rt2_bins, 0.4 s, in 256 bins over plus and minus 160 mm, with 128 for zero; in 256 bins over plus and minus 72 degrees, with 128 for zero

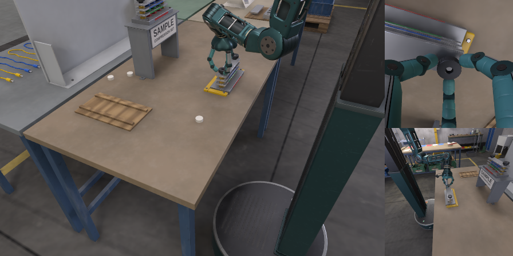R 350 -189 902, 0 0 -100, 23 97 0, 35, tips 0 -26 152, 22 13 152, -22 13 152. Base. Camera -4 763 1442, 35 -67 -65, -89 -45 -2

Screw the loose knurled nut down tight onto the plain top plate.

0 127 128 128 128 128 208 186 128 127 128 130 129 128 127 129 128 128 128 128
